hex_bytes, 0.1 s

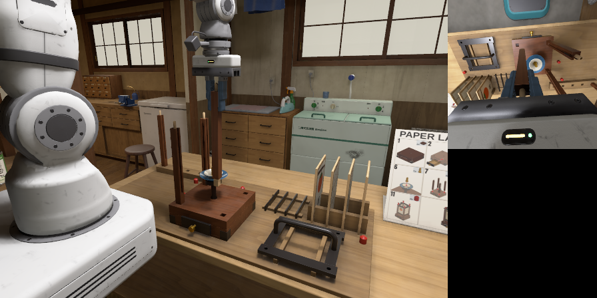R -20 102 687, -2 100 1, -88 -2 48, 20. Base. Camera 482, 0 30 95, 100 2 0

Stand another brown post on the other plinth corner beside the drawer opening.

81C7C58F5800800800FE6800800800
